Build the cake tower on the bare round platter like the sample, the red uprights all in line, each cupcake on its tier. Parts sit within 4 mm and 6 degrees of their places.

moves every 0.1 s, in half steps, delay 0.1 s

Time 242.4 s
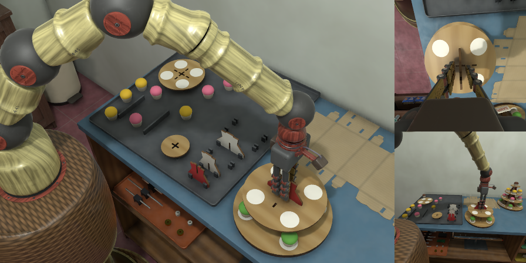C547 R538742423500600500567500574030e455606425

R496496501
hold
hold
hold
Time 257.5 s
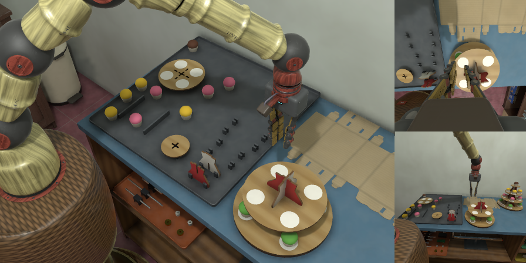C547 R536724452500600500573499431028e447597439

R467526608
R465528609502502499500
R465528609502502499500
R465528609502502499500
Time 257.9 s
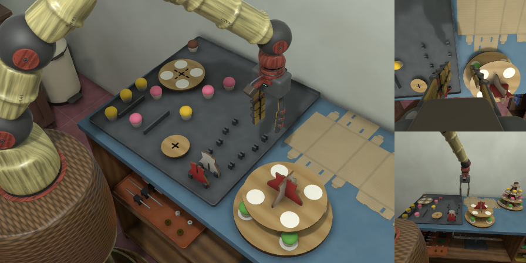C547 R529731475500600500572500430058e447599450

R467528608502502499500
R467528608502502499500
R467528608502502499500
R467526608
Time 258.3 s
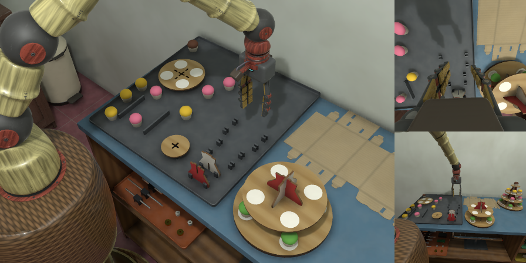C547 R523737498500600500571499429058e446603462

R467528608502502499500
R468526610
R467528608502502499500
R467526608502502499500
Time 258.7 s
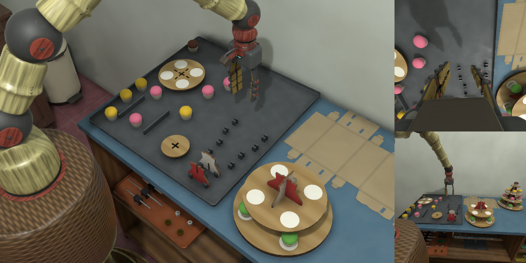C547 R516744520500600499570499428058e445609475

R467528608
R467528608502502499500
R469526601
R473522589503502501500
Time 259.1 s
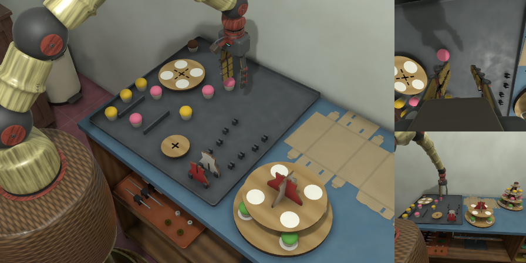C547 R509750543500600499569499427058e444618487

R482514565
R488508540
R493500517502500499500
hold
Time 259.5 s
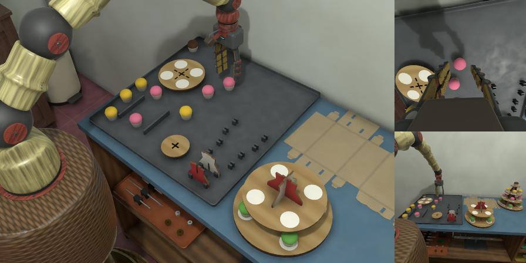C547 R506753553500600500568500427058e443622493

hold
hold
R501498497
hold
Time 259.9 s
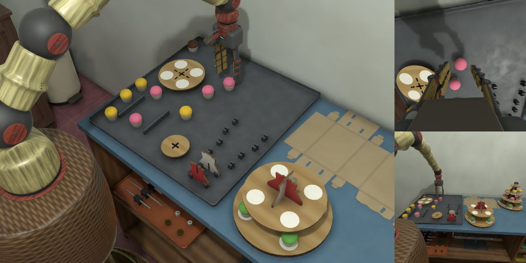C547 R506753553500600500568500427058e443622493

R501498497
R503498495
hold
hold
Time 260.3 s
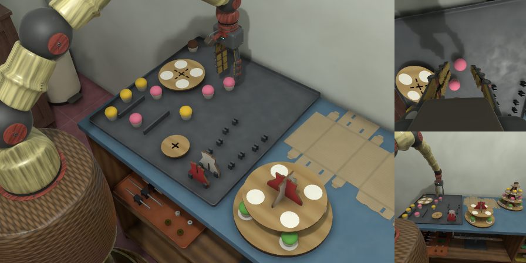C547 R507753553500600500568500427058e444622493

hold
R499506498
R499518498
R499538498
R499548498
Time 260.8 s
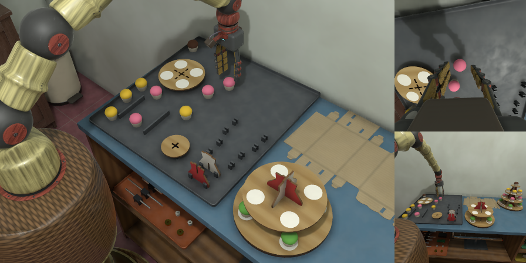C547 R507756553500600500568500427058e445625494

R499542498
R499528498
hold
R497500497
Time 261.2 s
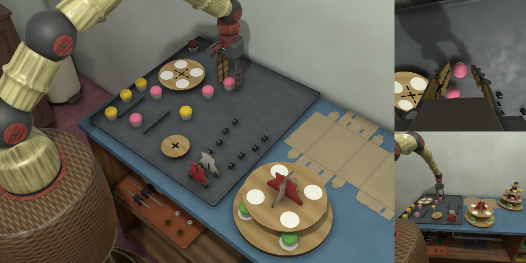C547 R507765553500600500568500427058e446629495

hold
R499498498500500500481
hold
Re507506508
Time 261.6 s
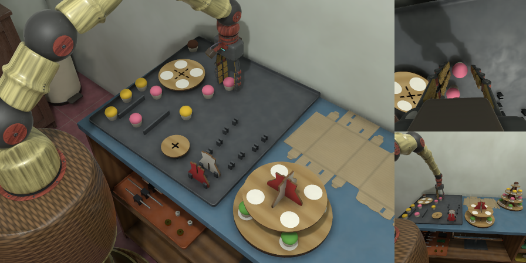C547 R507765553500600500568500427058e446630495

hold
hold
hold
hold
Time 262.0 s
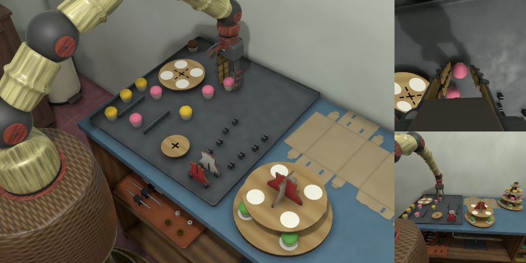C547 R507765553500600500568500427044e446629495

hold
hold
hold
hold
hold
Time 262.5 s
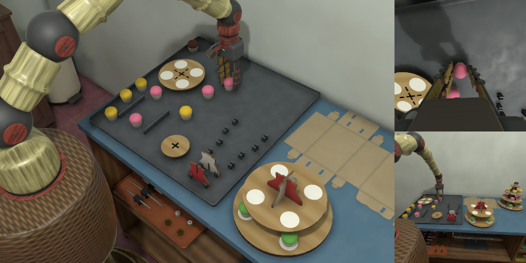C547 R507765553500600500568500427039e446629495

hold
hold
R497494497
hold
R497496499
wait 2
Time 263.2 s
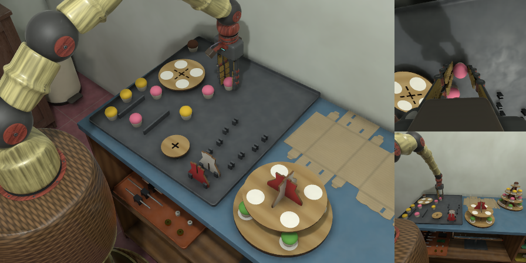C547 R507765553500600500568500427039e446629496

hold
hold
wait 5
R499484498
R500472494
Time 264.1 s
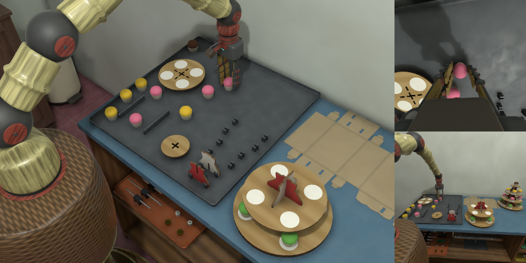C547 R507764553500600500568500427039e446629495

R507462470
R512462441
R520464415
R525468401500498500500
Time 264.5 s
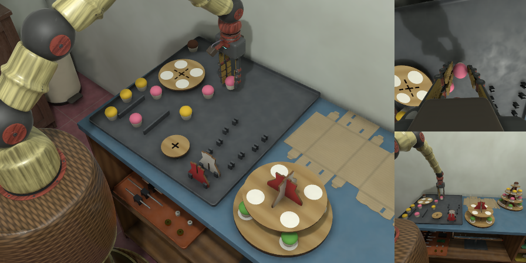C547 R509757543500600500568500427039e446621489

R527474394
R527472394
R526472396
R525472394498498501500
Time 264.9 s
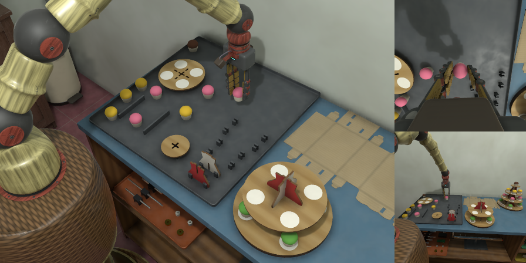C547 R516752521500600501569500428039e448613476

R523472395
R526470396
R526470396
R526470396498498501500
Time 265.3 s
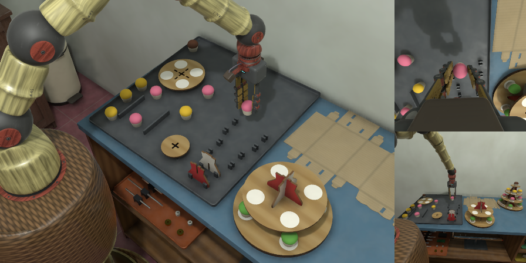C547 R522747500500600501570501428039e449608464

R524472397
R524470397499498498500
R524472397
R524470397
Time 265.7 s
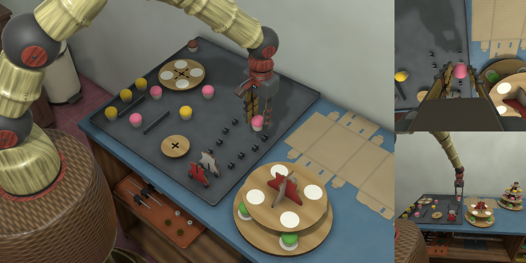C547 R527741478500600501571501429039e450604452

R524470397498498501500
R524472397
R527472398
R525474401
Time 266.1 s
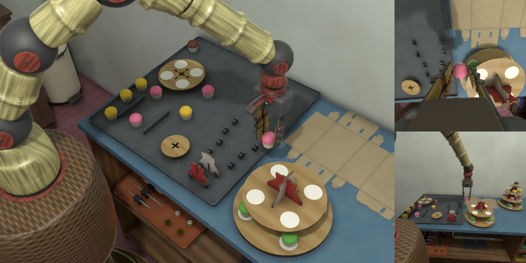C547 R533736457500600501571501430039e451602441

R520490411497498499500
R514510430
R507524459
R502524487
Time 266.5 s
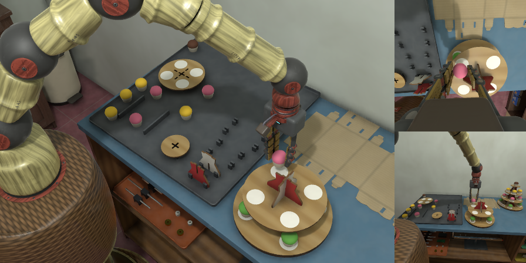C547 R537738442500600501572500431039e453604435

R497514499
hold
hold
hold
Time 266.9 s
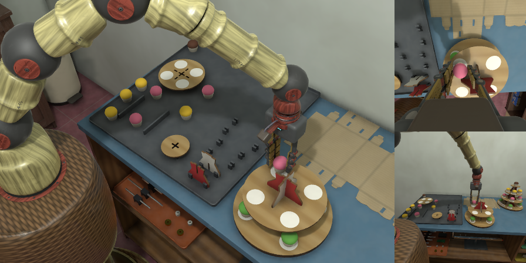C547 R537740442500600500572500431039e454605435

hold
R499496503
R497496503
hold
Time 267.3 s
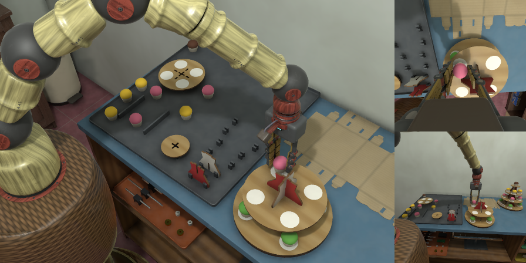C547 R537740442500600500572500431039e454605435

hold
hold
R497500499
R498502501
R496508501
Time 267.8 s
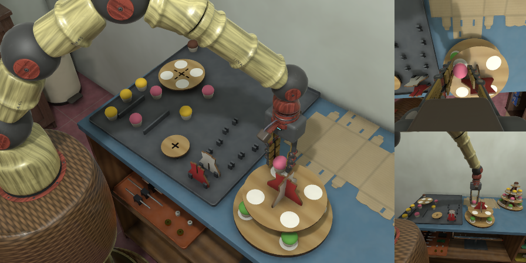C547 R537741442500600500572500431039e455605435

R496508501
R496508499
R496504499500500500512
R496502499
